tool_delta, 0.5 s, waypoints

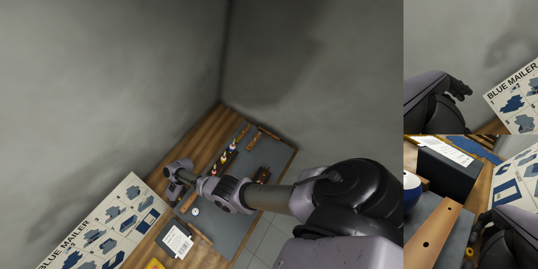R -115 991 185, 13 99 -8, -68 3 -74, 13, tips 16 27 108, 23 66 109, 5 44 74, -11 40 66, -27 38 60. L -434 592 -173, 0 100 0, 81 0 -58, 96, tips 15 12 123, 26 -105 124, 5 -106 125, -16 -106 122, -40 -102 103. Base. Head -54 60. Camera 987, 0 87 50, 100 0 0

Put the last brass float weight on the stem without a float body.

R500500501500500500492t500505500i500493501m500500499r500500500l500500500 L500500500t500500500i500500500m500500500 B500500500
